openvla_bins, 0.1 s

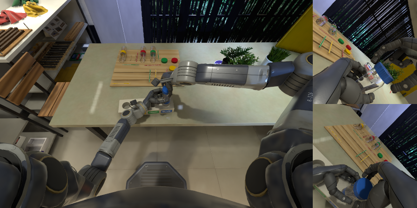R 55 -75 627, 1 54 84, -29 -80 52, 60, tips 15 9 125, 24 84 126, 6 84 126, -10 41 61, -22 40 55. L 56 -45 680, 100 -5 4, 7 86 -51, 40, tips 16 -18 124, 22 -73 125, 5 -73 125, -12 -74 121, -28 -88 110. Base. Head 0 57. Camera 668, 0 -54 -84

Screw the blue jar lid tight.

128 128 128 128 113 103 158 128 128 128 128 128 128 128 128 128 128 128 128 128 128 128 128 128 128 128 128 128 67 128 128 128 128 128 128 128 128 128 128 128 128 128 128 128 128 128 128 128 128
